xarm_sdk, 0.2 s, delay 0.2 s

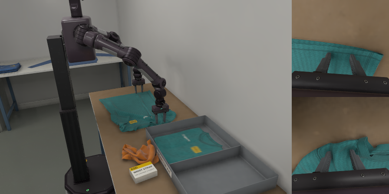R 501 -306 823, -1 0 -100, -100 -3 1, 47. L 507 272 823, 0 0 -100, 100 3 0, 47. Base. Camera 14 -1662 1645, 25 88 -40, 95 -30 -5
right.set_servo_cartesian([500.9, -306.1, 822.9, 179.6, 0.0, -88.4])
right.set_gripper_position(360)
left.set_servo_cartesian([507.0, 272.3, 823.3, 180.0, 0.2, 91.5])
left.set_gripper_position(362)
base.move(0.0, 0.0, 0.0)

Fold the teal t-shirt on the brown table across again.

right.set_servo_cartesian([500.4, -305.8, 819.2, 179.7, -0.1, -88.4])
left.set_servo_cartesian([507.6, 271.3, 819.4, 179.9, 0.2, 91.4])
base.move(-0.1, -0.2, 0.0)
